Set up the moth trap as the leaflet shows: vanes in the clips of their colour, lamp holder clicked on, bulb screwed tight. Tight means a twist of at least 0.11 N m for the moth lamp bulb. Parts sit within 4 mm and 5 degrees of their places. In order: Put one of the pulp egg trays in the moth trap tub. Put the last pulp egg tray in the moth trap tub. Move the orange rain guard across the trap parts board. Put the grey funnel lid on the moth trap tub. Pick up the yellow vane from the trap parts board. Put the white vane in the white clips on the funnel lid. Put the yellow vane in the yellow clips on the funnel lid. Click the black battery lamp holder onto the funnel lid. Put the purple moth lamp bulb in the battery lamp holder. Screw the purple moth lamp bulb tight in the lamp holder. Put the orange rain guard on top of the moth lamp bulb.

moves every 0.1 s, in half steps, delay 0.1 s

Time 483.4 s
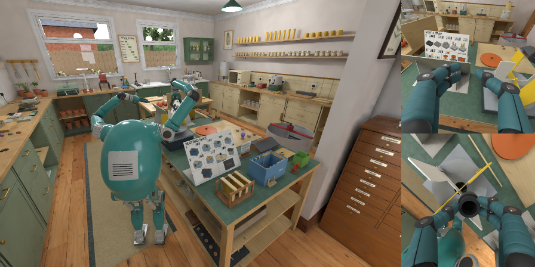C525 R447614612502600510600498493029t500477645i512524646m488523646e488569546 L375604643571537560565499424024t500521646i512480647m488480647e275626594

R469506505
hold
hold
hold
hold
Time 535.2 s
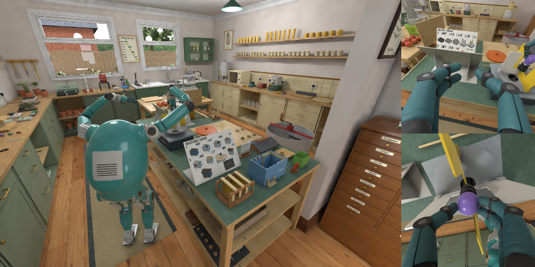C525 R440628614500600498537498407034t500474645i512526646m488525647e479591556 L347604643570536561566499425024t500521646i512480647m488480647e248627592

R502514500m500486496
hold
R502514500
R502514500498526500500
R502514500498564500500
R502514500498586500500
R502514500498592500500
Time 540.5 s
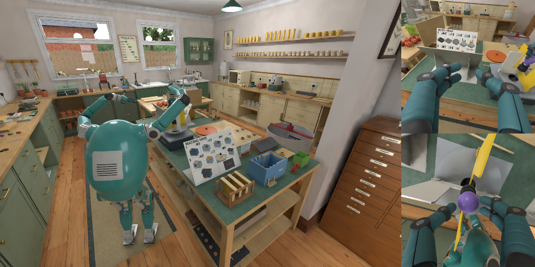C525 R440626614501600498581498442044t500469645i512530646m488530646e472577548 L347604643570536561566499425024t500521646i512480647m488480647e248627592

R500446500
R500434500t500499500
R498436500
R500460500
hold
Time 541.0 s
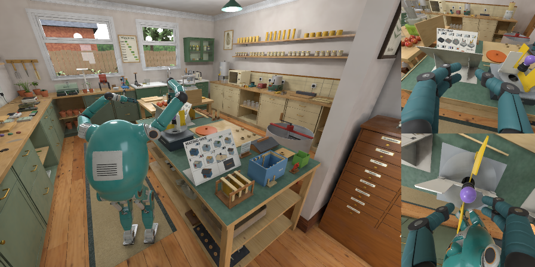C525 R440611614500600498581498442050t500466645i512533646m488533646e466572548 L347604643570536561566499425024t500521646i512480647m488480647e248627592

hold
hold
R521494521507496497500t500502500i500498500m500498500
R544490545515490494500t500505499i500497500m500497500
R563490560521486493500t500502500m500498500
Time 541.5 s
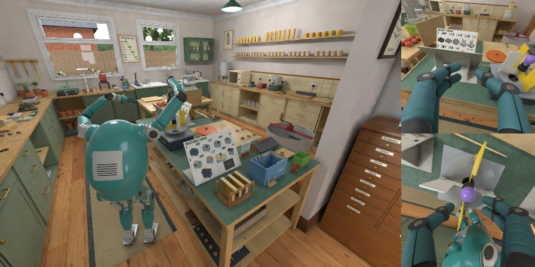C525 R443610617502600501582499443048t500467645i512532646m488532646e466572549 L347604643570536561566499425024t500521646i512480647m488480647e248627592

R574494568526484490500t500506499i500496500m500496500
R582500570528482488500t500499500i500500501m500500501
R585510568528480486500i500501500
R587526564530482487500t500497501i500501500m500501500
R588540560530482489500
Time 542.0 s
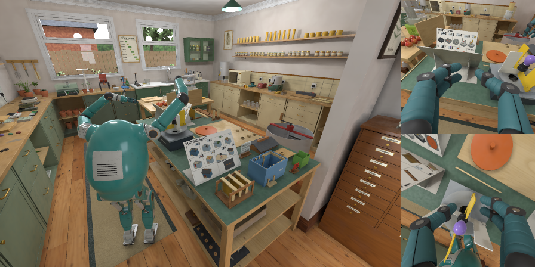C525 R464610636509596525591503458044t500469645i512530647m488531647e473579551 L347604643570536561566499425024t500521646i512480647m488480647e248627592

R583554551528482490500
R578566547524484490500
R572574544522486491500
R568580541519488493500
R565586538515492492500
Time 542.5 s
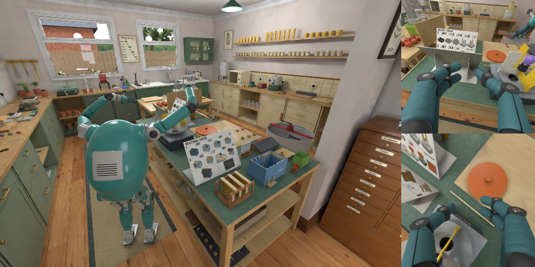C525 R486627649510587548596503473045t500468646i512530646m488530646e487600550 L347604643570536561566499425024t500521646i512480647m488480647e248627592

R561586536513492494500
R559588536511494496500
R559588538511496496500e512556512
R559588540509496495500
R554592541509496497500
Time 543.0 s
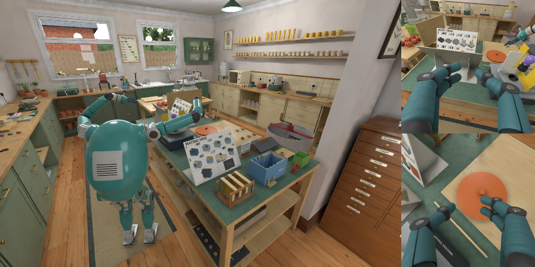C525 R501648658511581557598501480045t500468646i512530646m488530646e491613551 L347603643570536561566499425024t500521646i512480647m488480647e248626592

R554590541507496497500
R552588541504498499500
R541570535504498499500
R531550525
R517524511
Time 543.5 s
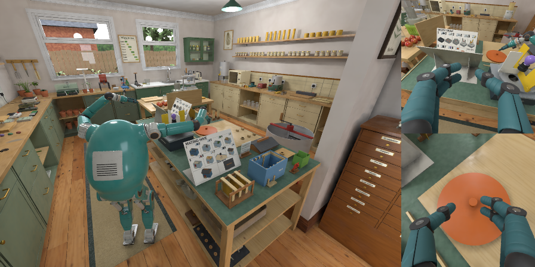C525 R515672670509578562599501484045t500468646i512530646m488530646e488636563 L347604643570537561566499425024t500521646i512480647m488480647e248626592

hold
hold
hold
R501520504
R502538510502500498500t500504499i500497500m500497500
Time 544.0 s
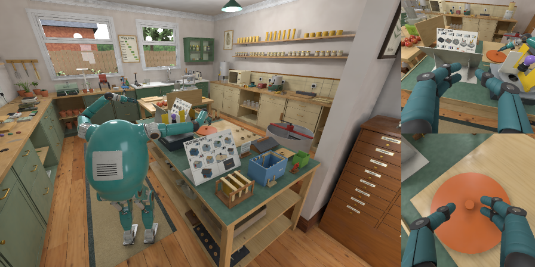C525 R516674671510578562599501484045t500468646i512530646m488530646e488637564 L347604643570536561566499425024t500521646i512480647m488480647e248626592

R502542510t500503500i500498500
R503534507t500505499i500496499m500496499
R499528506t500500501i500499500m500499500
R499524506
R501522506
